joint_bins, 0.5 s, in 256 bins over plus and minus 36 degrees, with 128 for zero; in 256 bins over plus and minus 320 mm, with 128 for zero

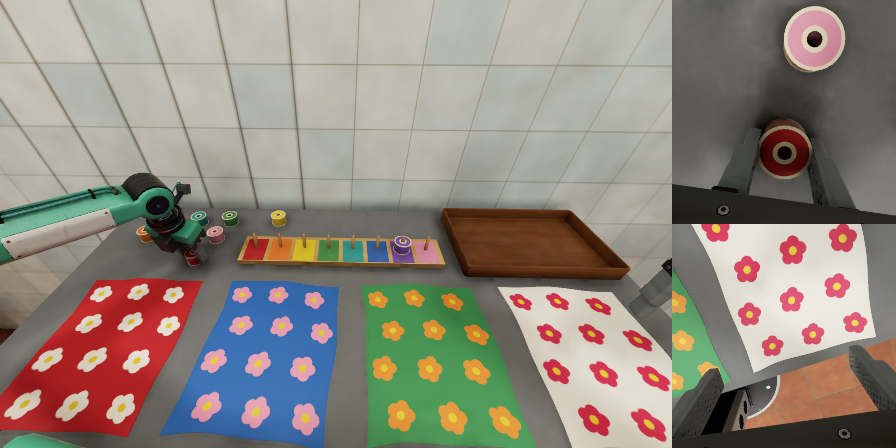R joints 139 76 -122 123 -72 98 -135, 426 -389 211, 0 0 -100, 0 -100 0, 110. L joints 82 76 -89 107 80 -74 28, 553 464 18, 19 0 -98, -6 -100 -2, 40. Torso joints 523. Base. Head 11 39. Camera 137 17 525, 76 15 -63, 20 -98 0

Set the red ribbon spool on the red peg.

128 128 128 128 128 128 128 255 135 131 135 133 133 116 128 81 128 128 128 128 128 128
